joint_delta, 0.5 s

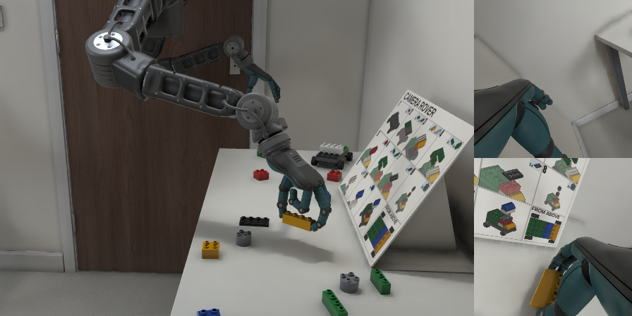R joints -33 50 31 84 43 -45 25, 340 -731 61, -1 0 -100, 74 -67 -1, 61, tips 15 6 124, 24 82 126, 6 82 125, -10 41 61. L joints -27 11 -4 139 1 -74 11, 360 232 121, 1 0 -100, -100 0 -1, 96, tips 15 12 123, 21 -106 124, 4 -106 125, -13 -107 122. Torso joints 386. Base. Camera 158 -1616 449, 6 96 -29, 100 -6 1

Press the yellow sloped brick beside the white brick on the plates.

R445535485546679554265485t500505500i500498500m500498500r500500501 B500500500
